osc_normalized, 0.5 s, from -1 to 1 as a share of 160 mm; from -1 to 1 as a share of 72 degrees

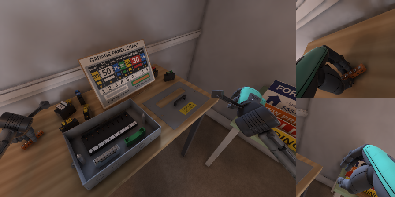R 470 -361 183, 53 -17 -83, 57 -66 50, 20, tips 15 29 124, 24 64 125, 6 65 126, -10 40 66, -21 39 60. L 456 485 16, 2 5 -100, -40 -91 -5, 10, tips 15 -31 125, 24 -56 126, 6 -56 126, -10 -40 66, -21 -39 60. Base. Camera 129 -5 533, 73 -5 -68, -6 -100 1

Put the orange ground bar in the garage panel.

[0.000, 0.000, 0.000, 0.000, 0.000, 0.000, 0.58, 0.000, 0.000, 0.000, 0.000, 0.000, 0.000, 0.000, 0.000, 0.000, 0.000, 0.000, 0.000, 0.000, 0.000, 0.000, 0.002, 0.001, 0.003, 0.000, 0.000, 0.000, 1.00, 0.013, -0.093, -0.035, -0.014, 0.064, -0.020, -0.005, 0.026, -0.020, 0.001, 0.006, -0.015, 0.003, -0.002, -0.018, 0.000, 0.000, 0.000]
